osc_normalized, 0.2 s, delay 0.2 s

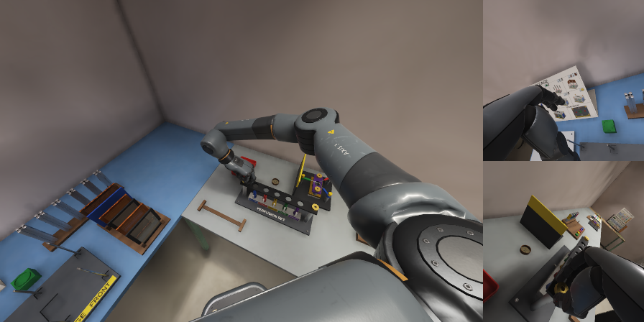R 523 -162 144, -4 -4 -100, -56 -83 6, 16, tips 17 31 123, 25 63 125, 6 63 125, -14 43 56. L 348 602 357, 0 1 -100, -23 -97 -1, 96, tips 17 13 122, 29 -106 123, 6 -107 125, -18 -107 121. Base. Head -17 48. Camera 127 -24 721, 64 -20 -74, -30 -95 0

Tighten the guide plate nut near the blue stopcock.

[0.003, 0.001, 0.000, -0.003, 0.001, -0.125, 0.98, 0.000, 0.000, 0.000, 0.000, 0.000, 0.000, 0.000, 0.000, 0.000, 0.000, 0.000, 0.000, 0.000, 0.000, 0.000, 0.000, 0.000, 0.000, -1.00, 0.000, 0.000, 0.000, 0.000, 0.000, 0.000, 0.000, 0.000, 0.000, 0.000, 0.000, 0.000, 0.000, 0.000, 0.000, 0.000, 0.000]
